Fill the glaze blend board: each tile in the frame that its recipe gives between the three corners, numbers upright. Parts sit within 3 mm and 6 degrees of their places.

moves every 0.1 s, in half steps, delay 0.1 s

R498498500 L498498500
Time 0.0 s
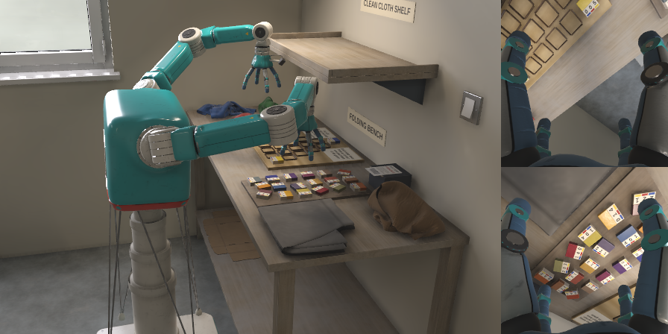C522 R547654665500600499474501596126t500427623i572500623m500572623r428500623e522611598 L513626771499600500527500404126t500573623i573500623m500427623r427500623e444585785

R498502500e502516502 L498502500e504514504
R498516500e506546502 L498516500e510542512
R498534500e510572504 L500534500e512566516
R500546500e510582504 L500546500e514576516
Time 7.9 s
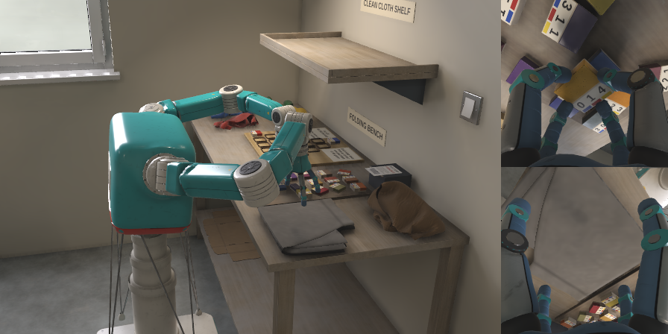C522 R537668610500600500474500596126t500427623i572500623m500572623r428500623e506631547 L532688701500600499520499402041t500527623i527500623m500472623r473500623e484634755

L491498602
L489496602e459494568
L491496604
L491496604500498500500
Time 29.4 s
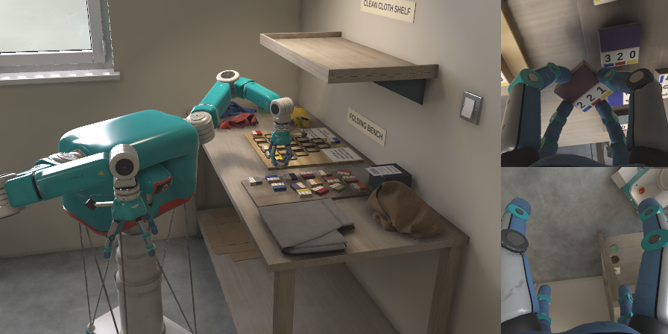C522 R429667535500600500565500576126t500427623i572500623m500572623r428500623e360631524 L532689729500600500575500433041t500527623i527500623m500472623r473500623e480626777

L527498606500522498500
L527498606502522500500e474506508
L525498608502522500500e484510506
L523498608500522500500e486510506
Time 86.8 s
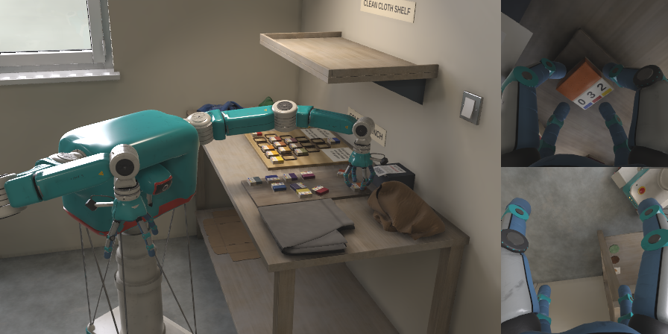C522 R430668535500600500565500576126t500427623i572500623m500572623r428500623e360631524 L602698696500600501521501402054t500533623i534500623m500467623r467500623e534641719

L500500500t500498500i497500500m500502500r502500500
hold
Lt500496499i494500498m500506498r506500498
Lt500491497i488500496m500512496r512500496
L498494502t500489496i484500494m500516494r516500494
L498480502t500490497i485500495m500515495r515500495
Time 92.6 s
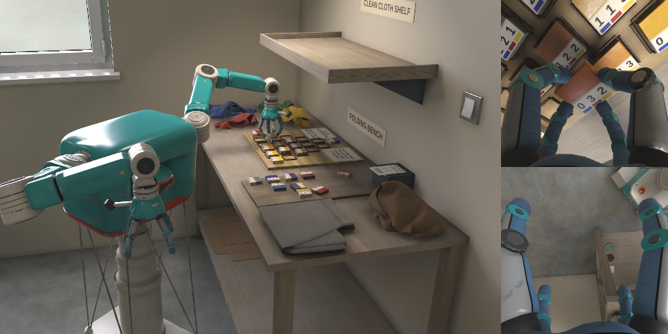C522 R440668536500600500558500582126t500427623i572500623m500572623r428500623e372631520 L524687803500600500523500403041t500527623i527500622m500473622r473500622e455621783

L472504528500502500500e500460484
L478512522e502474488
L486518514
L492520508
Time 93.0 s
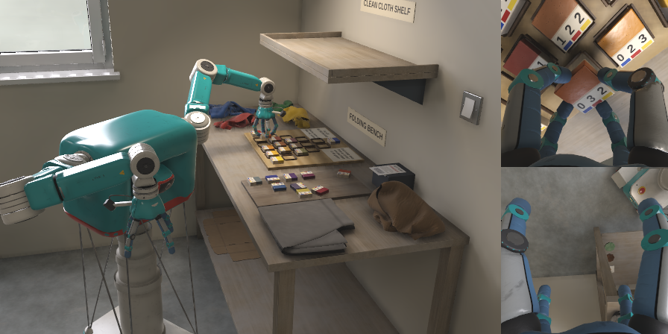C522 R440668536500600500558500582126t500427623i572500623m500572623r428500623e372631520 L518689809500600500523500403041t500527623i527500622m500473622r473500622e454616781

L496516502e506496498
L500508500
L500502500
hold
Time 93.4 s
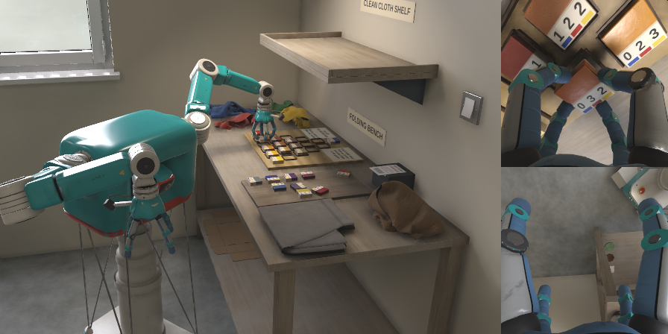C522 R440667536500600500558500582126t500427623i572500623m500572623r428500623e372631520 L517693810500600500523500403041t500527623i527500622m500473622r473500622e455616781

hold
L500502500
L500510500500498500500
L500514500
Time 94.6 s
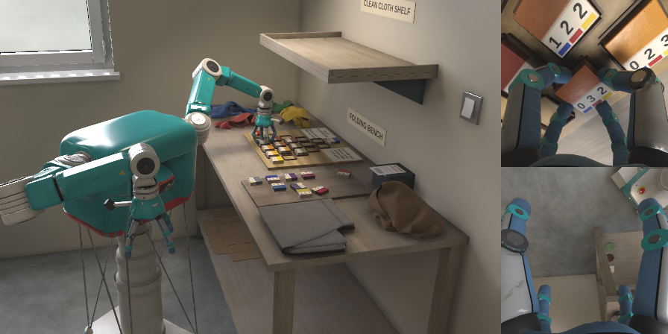C522 R440667537500600500558500582126t500427623i572500623m500572623r428500623e372632520 L517698810500600500523500403041t500527623i527500622m500473622r473500622e458615780

Lt500502500i501500500m500499500r499500500
L500494500t500503500i503500500m500497500r497500500
L500482500t500503500i504500500m500496500r496500500
L500470498500498500500
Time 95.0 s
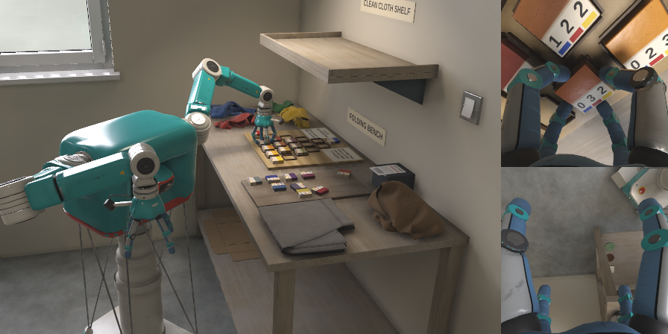C522 R440667537500600500558500582126t500427623i572500623m500572623r428500623e372632520 L517698810500600500523500403046t500530623i529500623m500471623r471500623e458615780

L510464486500488500500t500502500
L524464472500476500500t500502500i502500500m500498500r498500500
L542472454500460500500
L555482441498448500500
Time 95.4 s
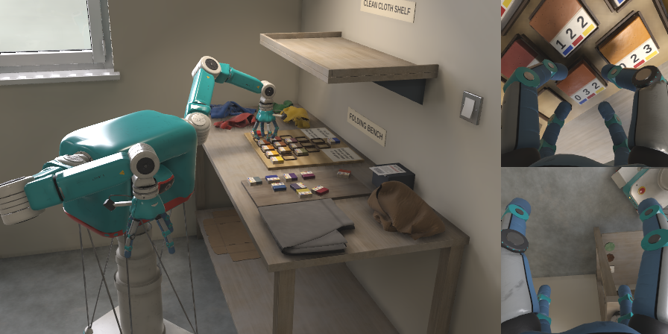C522 R440667537500600500558500582126t500427623i572500623m500572623r428500623e372632520 L521690806500600500536500407052t500533623i533500623m500468623r467500623e460611778

L565490429498438502500i501500500m500499500
L569496425500432500500
L569498423500432500500e552504491
L571498423498432500500
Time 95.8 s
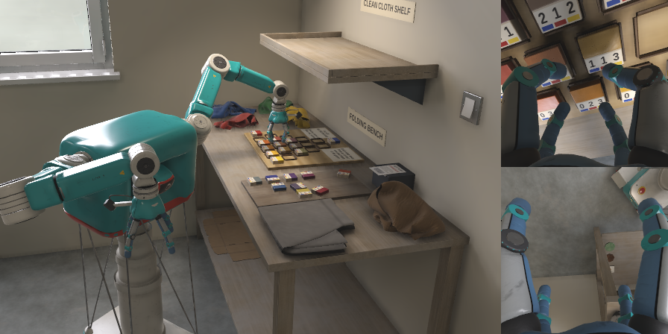C522 R440667537500600500558500582126t500427623i572500623m500572623r428500623e372632520 L534688792500600500570500429054t500533623i533500623m500467623r467500623e468609775

L571498423500430500500
L569498423500430500500
L571496423500430500500
L571496423500430500500
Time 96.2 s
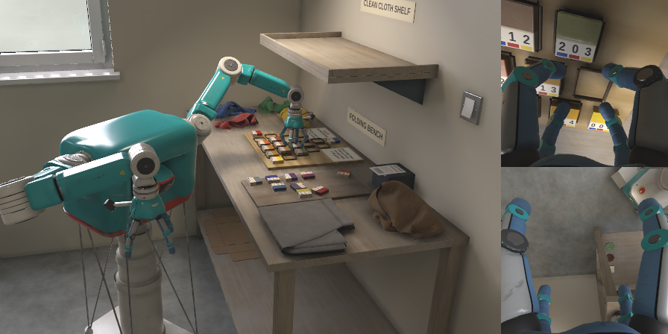C522 R440668536500600500558500582126t500427623i572500623m500572623r428500623e372632520 L550689775499600500596501473054t500533623i534500623m500467623r467500623e481612773

L569498425500430500500
L569498425500430498500
L571498423500430498500
L571496423498430500500
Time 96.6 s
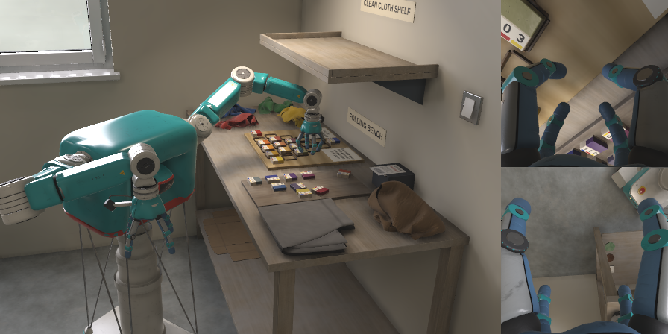C522 R440667536500600500558500582126t500427623i572500623m500572623r428500623e372632520 L568689755500600500595500532054t500533623i534500623m500467623r467500623e500627769

L571496423498430500500
L569498425500432500500e575554439
L565498429500436500500
L559498433500440498500
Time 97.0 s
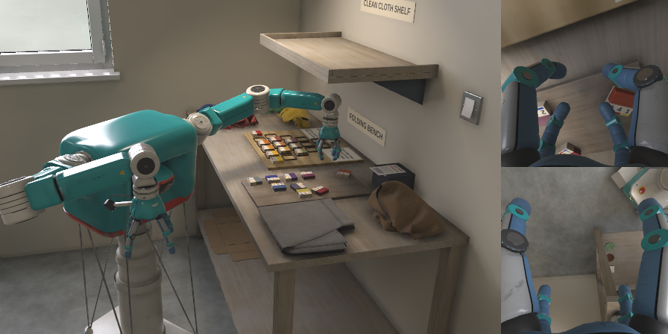C522 R440667537500600500558500582126t500427623i572500623m500572623r428500623e372631520 L584689738499600500566501575054t500533623i534500623m500467623r467500623e516639756

L547506449500452500500
L534508462500466500500
L520510476500478500500
L510510488500488498500
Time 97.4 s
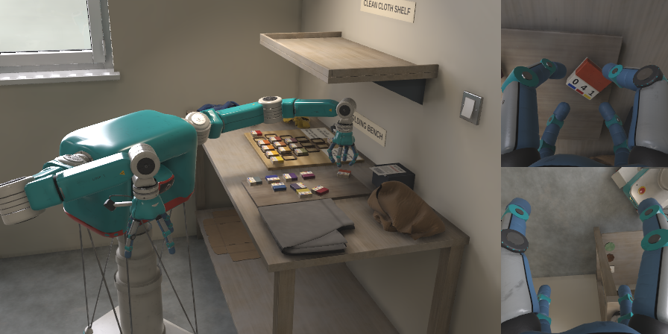C522 R440668536500600500558500582126t500427623i572500623m500572623r428500623e372631520 L593690728499600499541501591054t500533623i534500623m500466623r467500623e523643746

L504506498
hold
L498498500500500500500
hold
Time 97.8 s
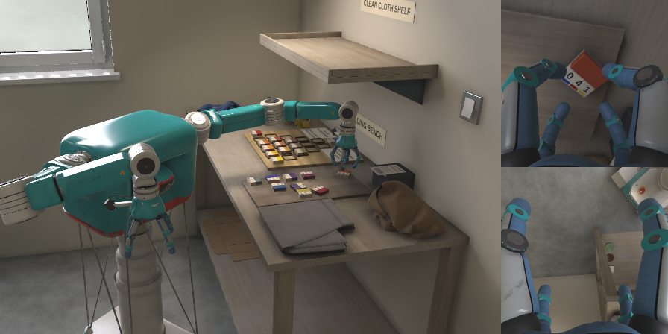C522 R440667536500600500558500582126t500427623i572500623m500572623r428500623e372632520 L594692727500600500535500594054t500533623i534500623m500466623r467500623e524644743

L500500502
L500510502
L498522500
L498526500
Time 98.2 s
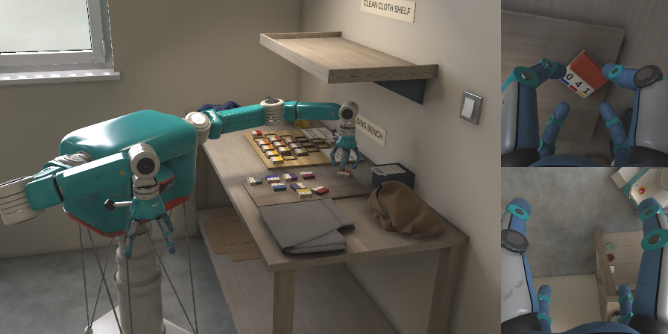C522 R440668536500600500558500582126t500427623i572500623m500572623r428500623e372631520 L594693727500600500535500594054t500533623i534500623m500466623r467500623e524645743

L500524500t500497500i496500500m500504500r504500500
L500516500t500492500i493500500m500507500r507500500
L498508502t500497500i494500499m500505499r505500499
L498502502t500499500i498500500m500502500r502500500
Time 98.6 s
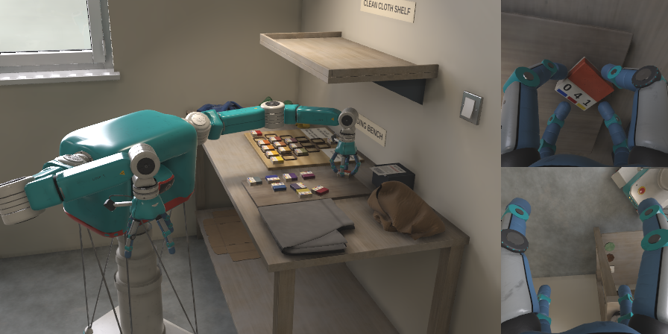C522 R440668536500600500558500582126t500427623i572500623m500572623r428500623e372632520 L594699727500600500535500594048t500531623i531500623m500469623r469500623e524647744

hold
Lt500495499i494500499m500506499r506500499
Lt500491497i488500496m500512496r512500496
L498494502t500489497i484500495m500515495r515500495
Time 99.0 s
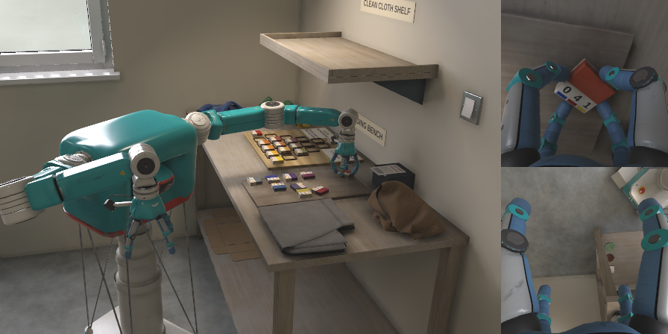C522 R440668536500600500558500582126t500427623i572500623m500572623r428500623e372632520 L594699727500600500535500594045t500529623i529500623m500471623r471500623e524647744

L498480500
L498462502i486500495
L494454508500502500500
L486454518500506500500
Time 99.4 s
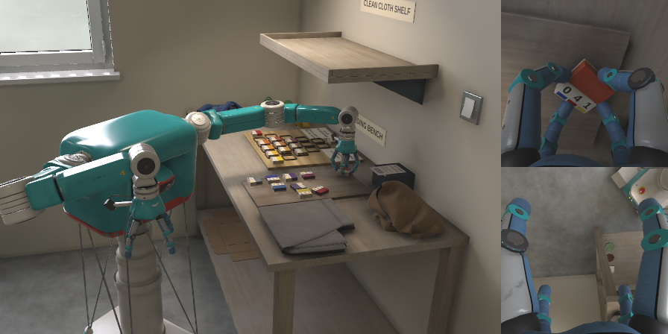C522 R440668536500600500558500582126t500427623i572500623m500572623r428500623e372632520 L594696727500600500535500594041t500527623i527500623m500473622r473500622e524646744

L472464534500510500500
L457476550500514500500
L443488569500518500500
L435496581500520500500
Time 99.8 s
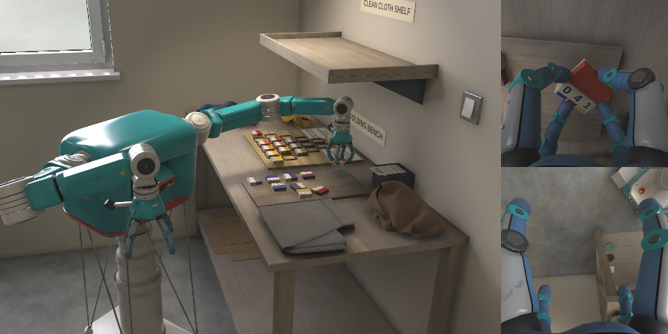C522 R440668536500600500558500582126t500427623i572500623m500572623r428500623e372632520 L588689734500600500542500591041t500527623i527500623m500473622r473500622e519641752

L431496585500522500500
L431496583500524500500
L431496583500524500500
L431498585500524500500
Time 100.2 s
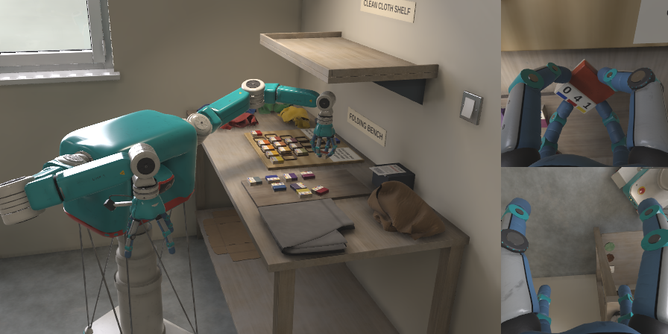C522 R440667537500600500558500582126t500427623i572500623m500572623r428500623e372632520 L572688754500600500559500581041t500527623i527500623m500473622r473500622e499626769

L431498585500524500500
L433498585500524500500
L433496585500522500500e446460509
L431496585500522502500e448470509
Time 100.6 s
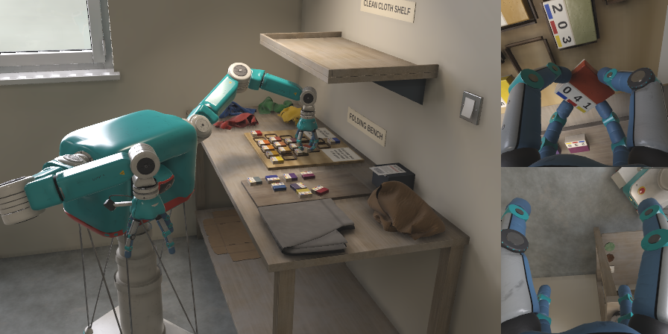C522 R440667536500600500558500582126t500427623i572500623m500572623r428500623e372632520 L559688771500600500571500571041t500527623i527500623m500473622r473500622e489616771

L431498585500524502500e452474507
L431498585500524500500e454480507
L433498583500524500500
L431498583500524500500
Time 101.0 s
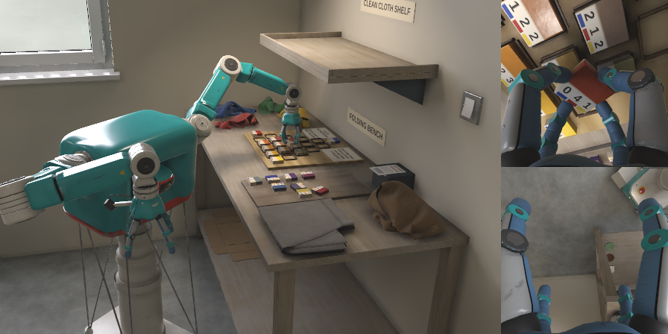C522 R440668537500600500558500582126t500427623i572500623m500572623r428500623e372632520 L542688791500600500583500556041t500527623i527500623m500473622r473500622e475609773

L433496585502524500500
L433496585502524500500
L431498585500524500500
L433500583500524500500e470516518
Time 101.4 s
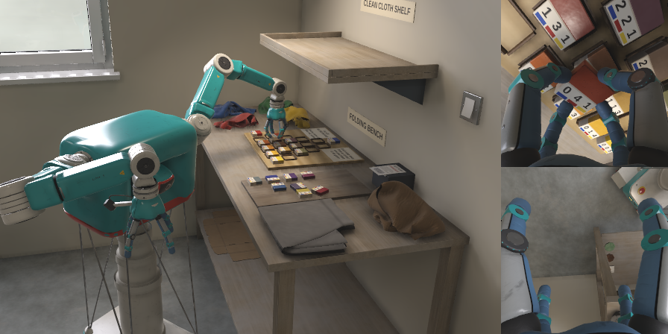C522 R440667537500600500558500582126t500427623i572500623m500572623r428500623e372632520 L527688810500600500592500540041t500527623i527500623m500473622r473500622e468609775

L443500571502520500500
L453504557502516500500
L468510540500512502500
L480516524500508502500
